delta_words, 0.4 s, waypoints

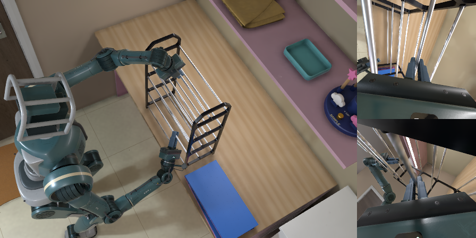R 115 1566 804, 20 -58 79, 62 70 35, 7. L 113 1312 960, 46 85 27, 73 -53 43, 8. Base. Camera 1728, 7 87 49, 100 -8 0

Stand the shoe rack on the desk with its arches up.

R left 1 down 8 tipnear 1 open 50 L down 6 away 5 cw 1 open 37 B500500500
